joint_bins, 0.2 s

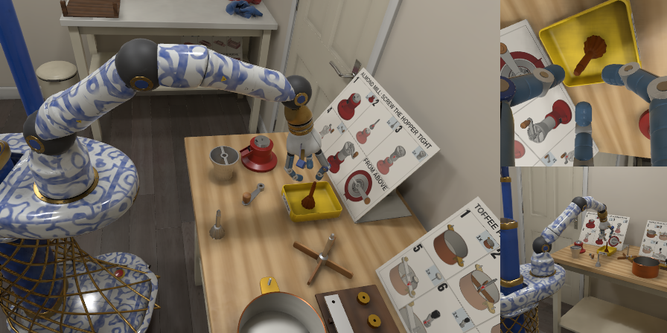R joints 14 43 32 71 -28 54 -123, 702 41 142, 33 2 -94, -76 60 -26, 40, tips 0 -28 146, 24 14 146, -24 14 147. Torso joints 539. Base. Camera 504 -674 788, 4 74 -67, 99 4 11

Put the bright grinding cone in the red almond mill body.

144 103 129 166 134 115 134 75 128 128 128 129 129 128 127 129 128 128 128 128 128
